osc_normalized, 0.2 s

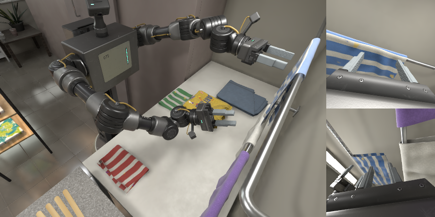R 795 -59 1183, 89 17 42, 42 8 -91, 40. L 851 34 1400, 100 -9 2, -10 -99 10, 91. Base. Camera 821 -550 1649, -39 58 -72, 81 59 4

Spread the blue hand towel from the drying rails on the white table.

[0.000, 0.000, 0.000, 0.000, 0.000, 0.000, 0.27, -0.036, 0.156, -0.088, -0.187, -0.020, -0.035, -0.57, 0.000, 0.000, 0.000]
